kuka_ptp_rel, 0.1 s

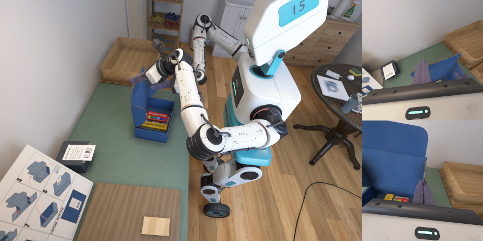R joints 112 24 -122 129 30 -87 121, 539 -101 163, 91 -5 -42, -5 -100 0, 2. L joints 107 33 -82 104 67 -74 57, 593 58 313, 74 -24 -63, -31 -95 0, 0. Torso joints 345. Base. Camera 397 709 826, -3 -67 -74, -99 -8 11

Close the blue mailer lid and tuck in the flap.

R: GRIP(0.0)
L: PTP_REL {A1 -0.59, A2 1.19, A3 -0.32, A4 4.26, A5 -2.18, A6 -0.65, A7 2.98}
L: GRIP(0.2)
